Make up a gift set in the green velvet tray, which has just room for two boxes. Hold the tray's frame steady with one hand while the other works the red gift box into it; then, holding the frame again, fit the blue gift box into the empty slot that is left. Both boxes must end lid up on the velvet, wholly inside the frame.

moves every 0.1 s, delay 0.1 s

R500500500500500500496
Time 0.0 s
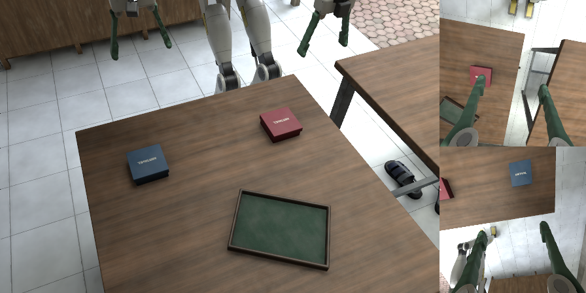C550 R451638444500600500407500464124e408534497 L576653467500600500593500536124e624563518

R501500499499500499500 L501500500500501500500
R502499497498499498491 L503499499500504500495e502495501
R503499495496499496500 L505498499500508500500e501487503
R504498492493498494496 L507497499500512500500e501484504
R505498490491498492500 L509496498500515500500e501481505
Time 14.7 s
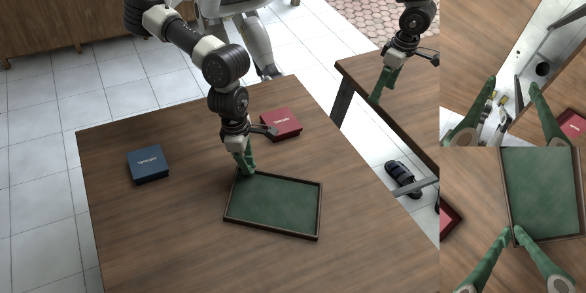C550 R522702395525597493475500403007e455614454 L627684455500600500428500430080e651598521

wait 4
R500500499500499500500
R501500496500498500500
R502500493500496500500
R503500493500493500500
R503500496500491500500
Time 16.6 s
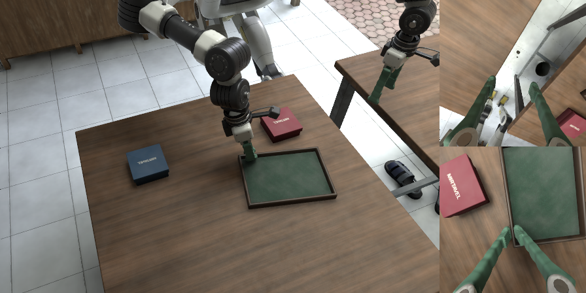C550 R524702408526597504515500401008e452613455 L627684455500600500428500430080e651598521

hold
R500500500
hold
R500500501500500500517 L500500500500501500497
L498500499500502501500
L495500497499504502495e498495501
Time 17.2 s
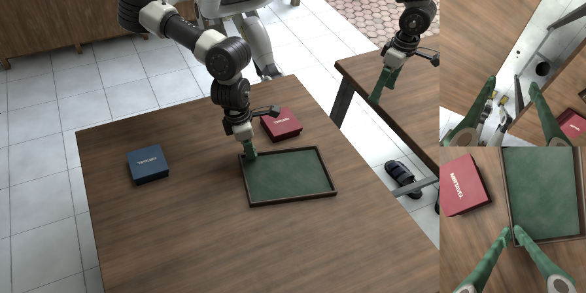C550 R524702409525597504516500401007e452613455 L627684455500600500428500431080e650598521

L492500495499508504500e497491502
L489499492498512506497e497492502
R500499500 L486500490498514507500e498494501
R500497500 L485500490497515508500e497494501
R500490499 L484499489496516508500
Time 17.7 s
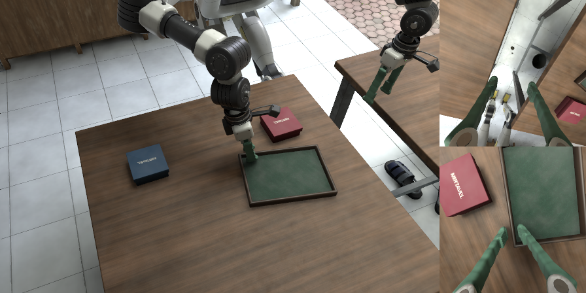C550 R524702409525597504516500401024e452613455 L622685451491600499417492444072e649594522

R500482500 L484500490496516508495
R501473500500499500500 L484500489495515508500
R500469501499498500505e500479505 L484500489495515508500
R501471502498495500500 L485499489494515508500
R501479504497492500508 L484499490494515508495
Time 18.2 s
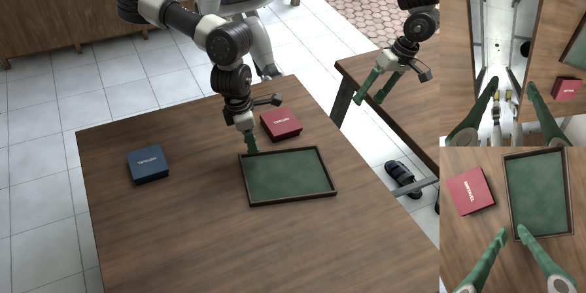C550 R524690409526597504517499401024e452606457 L613684446476597497407476472067e648596521

R502488504496489500500 L484499489493515508500
R503496505495486500504 L484500489493515507500
R504499506494484501500 L485500489493515507497
R503500506493483501503 L485499489492515507495
R503500506494483501500 L484499490491514507500
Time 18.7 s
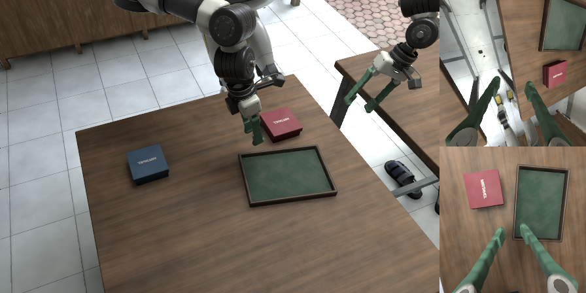C550 R526684412524597501539491408036e452601458 L604684440461592495408461504059e647599519

R503500506494484500504 L483499490491514507497
R504500505494484500500 L485500489491513507500
R503500505494484501503 L485500489491513507500
R504500506494484502500 L484500489490513507500
R504500506494483501504e500494502 L484499489489513507495
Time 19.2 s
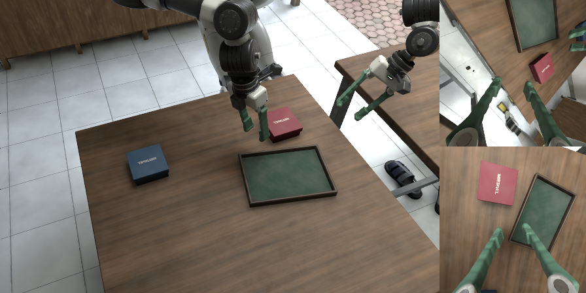C550 R527684415523597497566482427046e450599459 L595684435447585493419453534054e647604517

R503500506494483501500e498492503 L484499489489513507500
R503500506494484501503 L484499489489512507500
R504500506494484502500 L485500490488512507500
R503500506494484502503 L486499490488512507495
R503500506495484502500 L485499489488511507500
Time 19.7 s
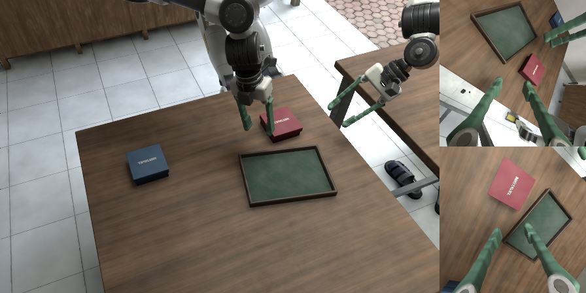C550 R529684418522597492586477454053e450596460 L586683429435575491437453562049e646610515

R503500506495484502504 L484499489487511507497
R504500506494483502500 L484499489487510507500
R504500506494483503505e500504498 L485499489486510506500
R503500506494484503500 L484499490486510506500
R503500506495484503523 L484499489486509506495
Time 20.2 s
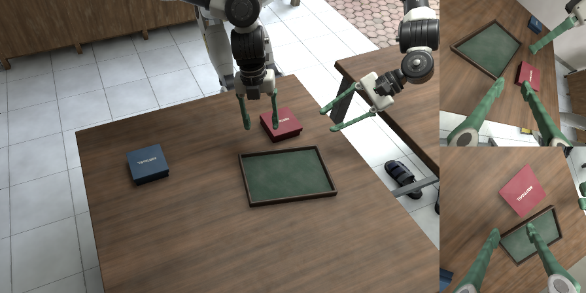C550 R532684421520597488597478486066e451596460 L577682423424564490459464584041e644617513

R507500507494484503500 L484499489486509507500
R512499509493485503540 L485499489485508507500
R518499512491486504500 L486500490485508506500
R524498515490487505524 L485499490486508506500
R526499516490488506500e533486503 L487503491487506505500
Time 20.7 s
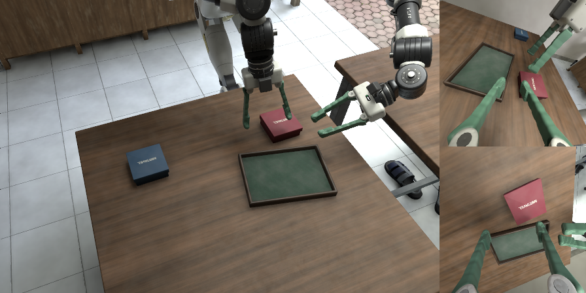C550 R537684426518597481597485517113e455593460 L569682418415551488478485596036e639627510

R526501515491489506500 L490508493490504504497
R522505512492492504500 L495513495493502503500
R516509509494494503500 L496518497496501502500
R508514505 L498521499
R503516502499499500500 L500519500
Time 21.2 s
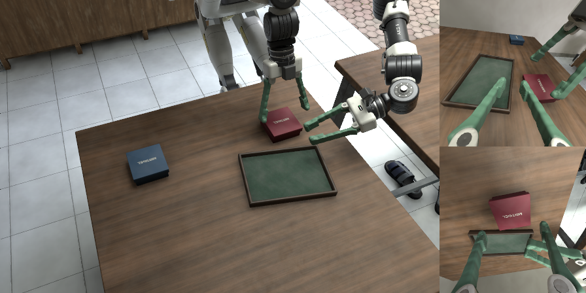C550 R550686433513594469593499536124e471589461 L564687414410542488486500599033e633637508

R500514500 L500514499
R500508500500500500500 L499509500
R500504500
hold
hold
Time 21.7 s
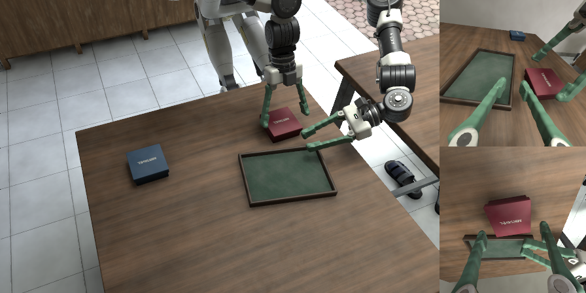C550 R550692433513594468593500536124e473592459 L563694415410542487486500599033e630642508

hold
R499502499 L501502500
R500504497 L501504500500500500495
R500507496 L501506501
R500510497500500500496 L500507501500499500491
R500511498 L501509501
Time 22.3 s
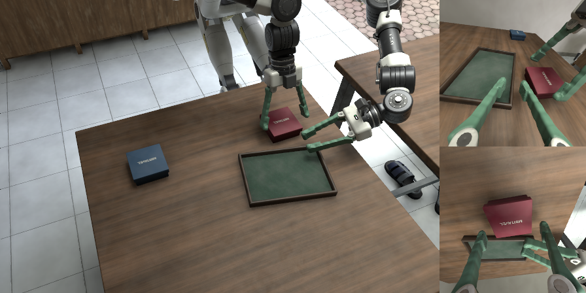C550 R550694432513594468593500537124e473594459 L564695415410542487486500599031e630643508

R500511499 L500509500500500500500
R500509500 L500507500
R500506500 L499504500
L501502500
hold
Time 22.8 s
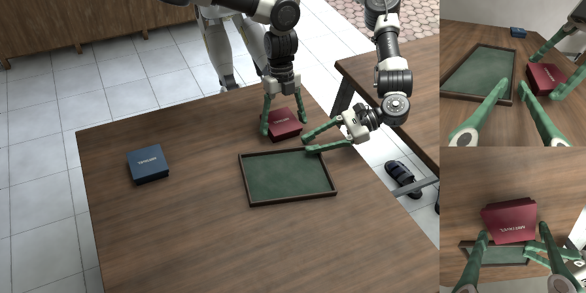C550 R550699431513594468593500536120e474597458 L564699415410542487485500599024e630645508

R501500500 L500500500
R501500500500500500476 L500500500500500500483
R500501500
Re500497501
hold
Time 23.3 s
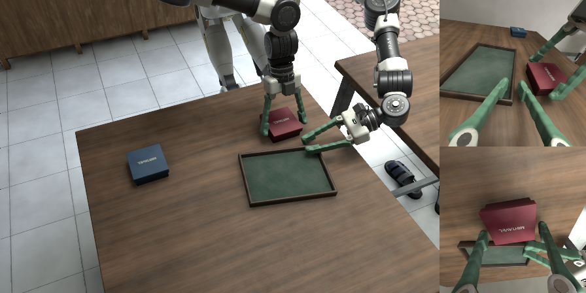C550 R550699431513594468593500536114e474597458 L564699415410542487485500599018e629645508

hold
hold
R500500500 L500499500500500500497
R500500500500500500496
R500501500
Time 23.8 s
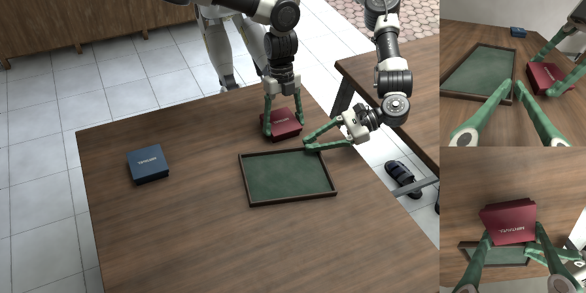C550 R550699432513594468593500537099e474597458 L564700415410542487485500599007e630645508

hold
R500502500
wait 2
R500499500
R500496500 L500500499
R500491500
R500487500
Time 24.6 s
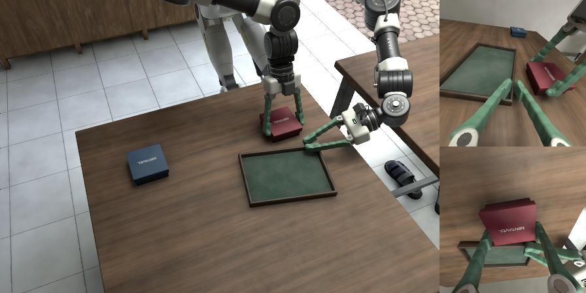C550 R550698431513594468593500537099e474596458 L564699415410542487485500599007e629645508

R500482500
R500479499
R501479495501501500500
R501480491501502500500
R502483487500502500500
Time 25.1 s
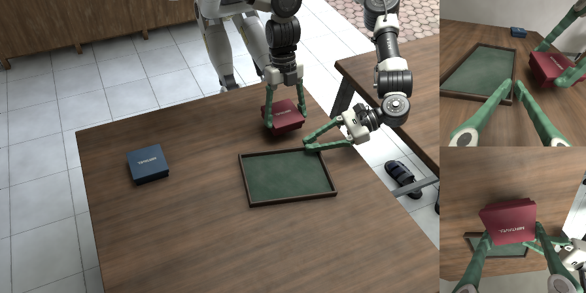C550 R550689431513594468593500536099e473592460 L564699415410542487485500599007e629645508

R503486482499502500500e505492504
R503491476500503500500
R504494472500504500500
R504498469500504500500
R504499467499505500500
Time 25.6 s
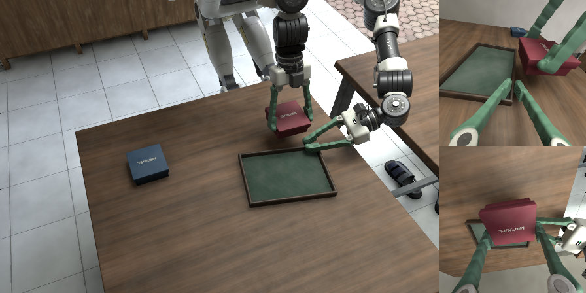C550 R552682419511594469595499531099e476589461 L564699415410542487485500599007e629645508

R504499467499505499500
R504498467499505499500
R505499468499504500500
R506500470499504500500
R508500473499504500500
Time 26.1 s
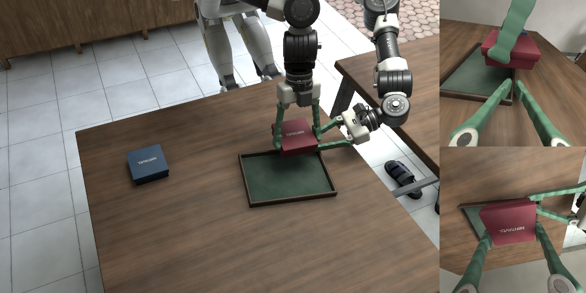C550 R553682401508594468597499522099e485593460 L564699415410542487485500599007e629645508

R509501475499504500500
R511502479499503500500
R511504483499503500500
R510508487
R510510491499501501500
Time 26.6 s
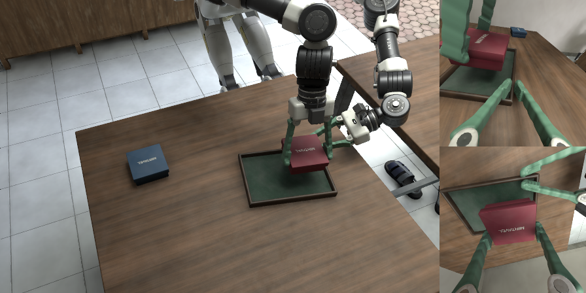C550 R558683388506594467599499516099e499599461 L564699415410542487485500599007e629645508

R507512493499501501500
R506512495
R503512497500501500500
R501510499
R500508500
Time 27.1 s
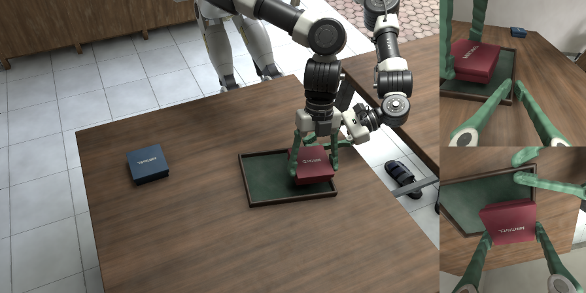C550 R562689385504594466599500514099e508606462 L564699415410542487485500599007e629645508

R500506500
hold
hold
hold
hold
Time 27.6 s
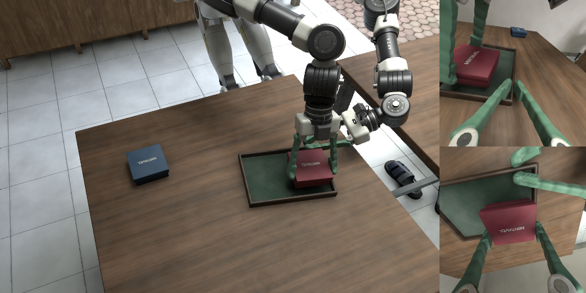C550 R562692385504594466599500514099e507607462 L564699415410542487485500599007e629645508

R500501500
R500503500500499500500
R500507499
R500509499500499500500
R500509499
R499508500
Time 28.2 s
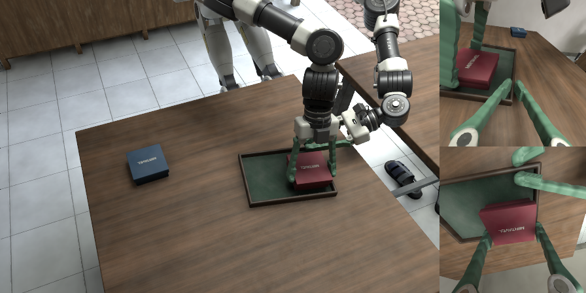C550 R562695384505594466599500515099e507609462 L564699415410542487485500599007e629645508

R499506500
R500503500
hold
R500501500
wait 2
R500501500500500500517
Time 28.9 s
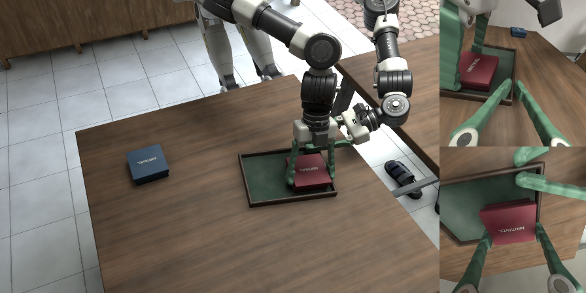C550 R562697384505594466599500515099e507610461 L564699415410542487485500599007e629646508

hold
hold
hold
hold
hold
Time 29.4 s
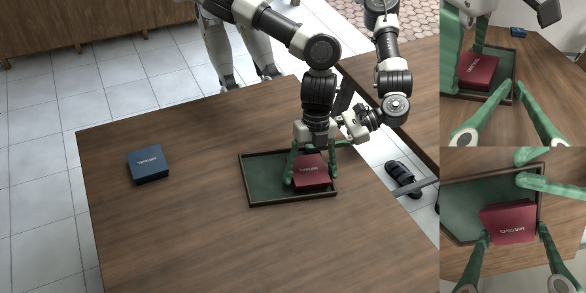C550 R562697384505594466599500515116e507610461 L564699415410542487485500599007e629645508

R500497500
R500491500
R499483500e500487503
R497476501501501500500
R491474502502503498500
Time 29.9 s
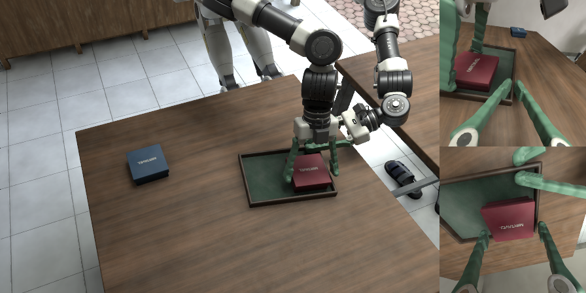C550 R562694384505594466599500515116e507608462 L564699415410542487485500599007e629645508

R482478502503506496500
R471485503504509495503
R463493505506512494500
R459497505507514493500
R457500506508514493500
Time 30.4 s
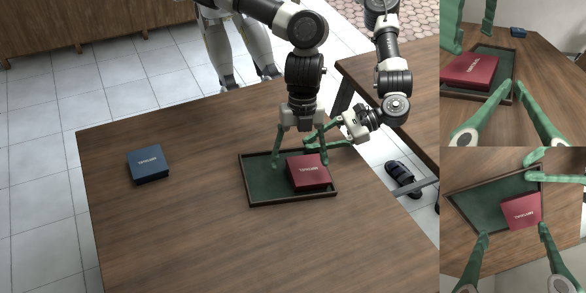C550 R550684386508595471600492501119e492600459 L564699415410542487485500599007e629645508

R456500506508514493500
R456500505508515493500
R456500505508515494500
R456500506509514495500e461501501
R456500506509514495503e464501503
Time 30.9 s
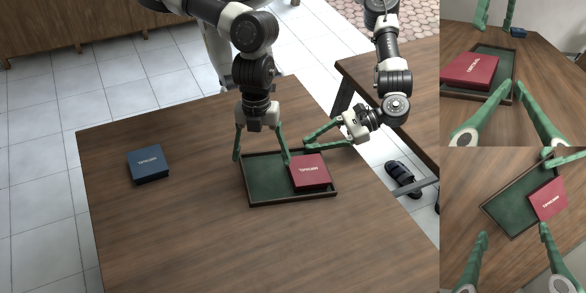C550 R526684390515597481594480472119e465601456 L564699415410542487485500599007e629646508

R456500506509515495503
R456500506509515495500
R457500506509515496500e471499507
R457500505509515496500e474497508
R457499505509514497500e476500507
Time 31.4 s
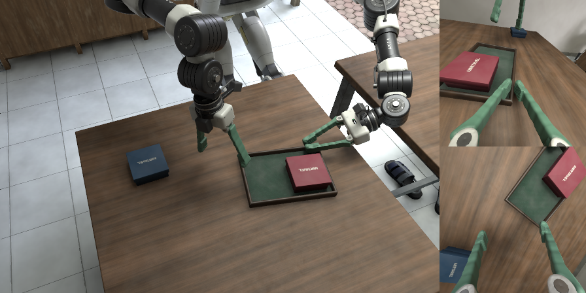C550 R502684394521597492579478443122e445602460 L564699415410542487485500599007e629646508

R455500506510514497500e480502506
R456500506510515497500e482502506
R456499505510515497500e487498506
R456499506510514498500e492499504
R458500506510514499500e495500502
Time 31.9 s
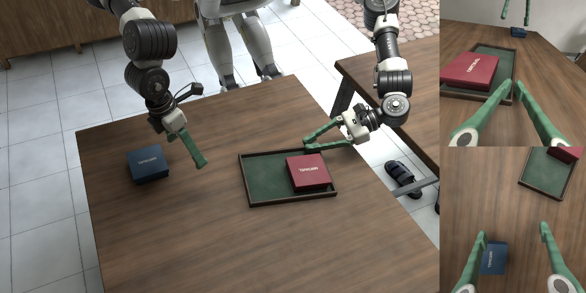C550 R477683397527596503558486420122e433602464 L564699415410542487485500599007e629645508

R459502505510514499500e499497501
R465504504508512499500
R473508503506508500500
R483514503504505500500
R493517501502502500500
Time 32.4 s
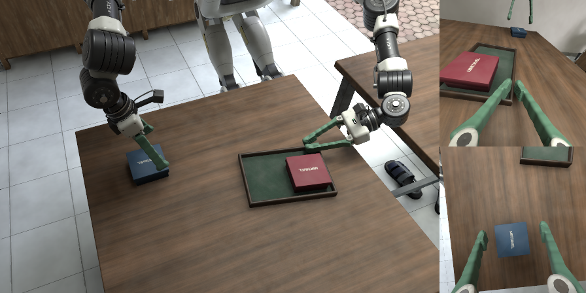C550 R457685400532594511538498408122e432603464 L564699415410542487485500599007e629645508

R497516501501501501500
R500511500
R500506500
hold
hold
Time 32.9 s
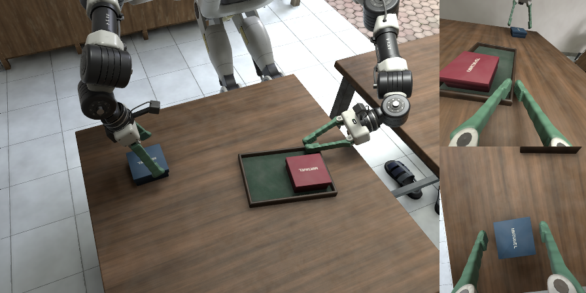C550 R455692401532594512536500407122e431607464 L564699415410542487485500599007e629645508

hold
R500503499
R500507499
R499511499
R499514499
R500513500500500499500
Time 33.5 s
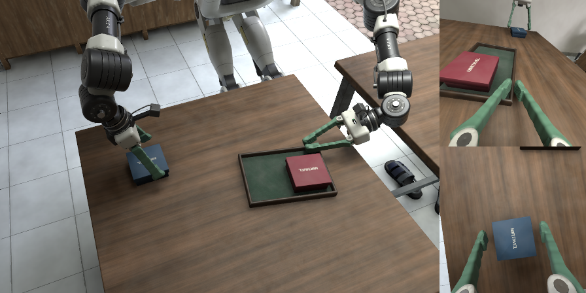C550 R455695400532594512536500407122e430609463 L564699415410542487485500599007e629645508

R500509500500500499474
hold
R500502500
R500501500
hold
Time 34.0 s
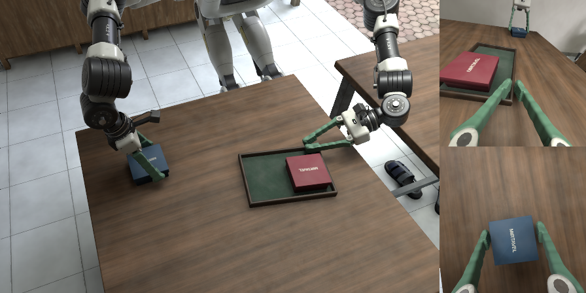C550 R455699400533594512536500407102e430611463 L564699415410542487485500599007e629645508

R500502500
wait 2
R500500500 L500500500
R500496500
R500491500
R500486500
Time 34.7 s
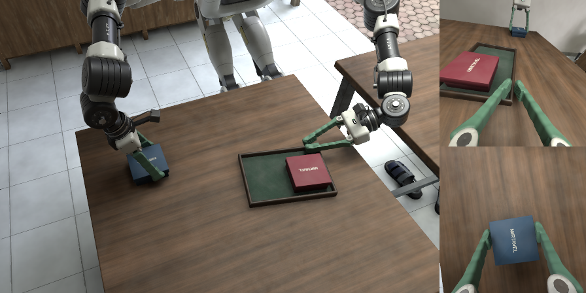C550 R455698400533594512536500407099e430611463 L564699415410542487485500599007e629645508

R500482500
R502479500
R505479500
R508480499e509484501
R514484499500501501500e509484502
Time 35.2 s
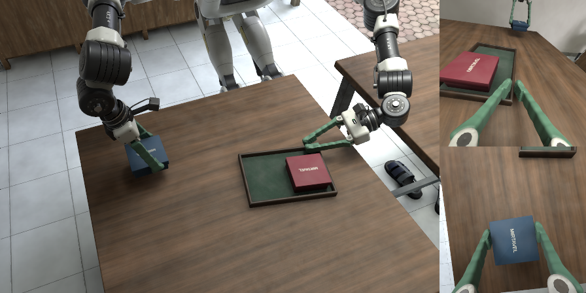C550 R456688400533594512536500407099e432606463 L564699415410542487485500599007e629645508

R519487498e509489500
R523491497500502500500
R528495496
R531498496500502500500
R533499495500503500500
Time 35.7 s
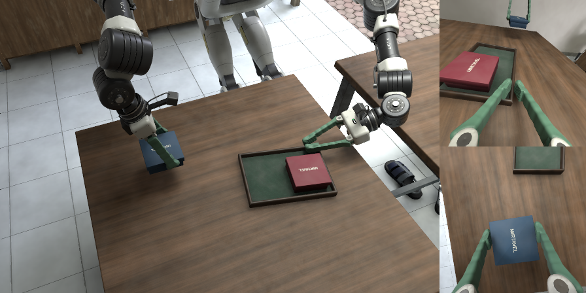C550 R469683398532594511533500406099e437601462 L564699415410542487485500599007e629645508

R533499495500503500500
R533500496500503499500
R534500496
R533499495500502500500
R533499495500503500500
